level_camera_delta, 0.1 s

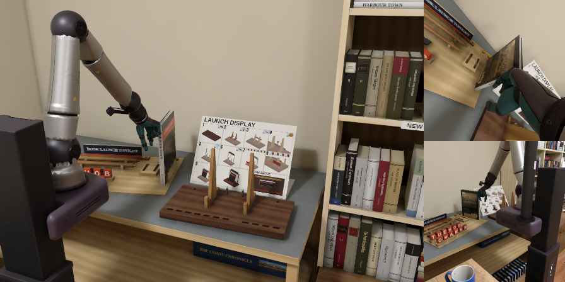R -256 585 1498, 11 99 -3, 24 0 97, 22, tips 15 21 124, 15 73 125, 6 43 74, -10 40 66, -21 39 60. Base. Camera 802, 0 36 93, 100 1 0

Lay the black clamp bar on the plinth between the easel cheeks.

R448525525500498502499t500500500i500499500m500500500r500500500l499499499 B500500500
